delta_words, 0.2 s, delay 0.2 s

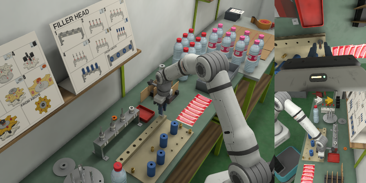R 124 1003 1080, 0 100 0, 60 0 80, 25. Base. Camera 1084, -1 63 78, 100 1 0

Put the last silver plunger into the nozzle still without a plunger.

R up 1 close 25 B500500500
